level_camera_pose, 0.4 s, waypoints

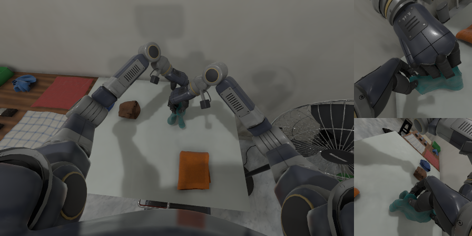R 6 484 351, -2 100 2, -100 -2 9, 4, tips 16 40 123, 21 59 125, 4 59 125, -13 54 122, -28 55 109. L 14 484 453, 2 100 3, -100 2 5, 6, tips 16 -39 123, 22 -60 126, 4 -59 125, -13 -53 122, -28 -55 110. Base. Head 5 57. Camera 1431, 0 84 54, 100 0 0
R502621338498600502400498509004t500500500i500500500m500500500r500500500l500500500 L503621363502600503400502505006t500500500i500500500m500500500r500500500l500500500 B500500500 E500500

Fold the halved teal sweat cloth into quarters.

R502621338500600501400500509000t501517493i500488496m500493497r500499500 L504621363504600503400504505000t501481492i499514495m500506497
